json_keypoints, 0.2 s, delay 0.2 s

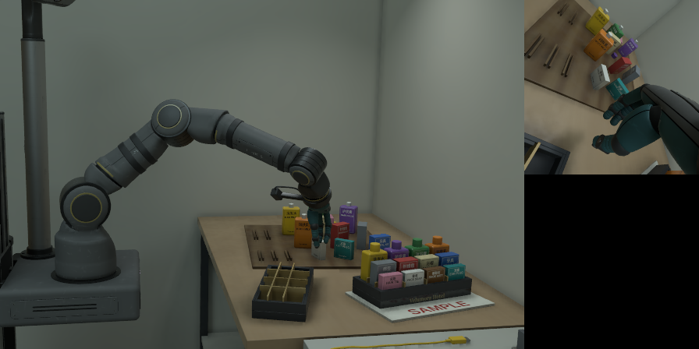R 579 -51 93, 6 0 -100, 56 83 3, 26, tips 13 20 105, 18 59 106, 4 59 105. Base. Camera 171 -1405 470, 19 97 -16, 98 -19 2
{"arm": {"points": [572.5, -50.6, 213.0, 566.2, -70.0, 92.5, 592.2, -31.6, 93.9], "thumb": [12.6, 20.0, 105.0], "index": [18.1, 58.6, 105.8], "middle": [3.5, 59.3, 105.3]}, "base": [0.0, 0.0, 0.000]}

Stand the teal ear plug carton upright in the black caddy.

{"arm": {"points": [638.5, 39.5, 210.7, 632.3, 17.6, 90.6, 662.5, 53.0, 91.6], "thumb": [12.8, 19.8, 105.0], "index": [18.1, 58.7, 105.8], "middle": [3.5, 59.4, 105.3]}, "base": [0.0, 0.1, 0.000]}
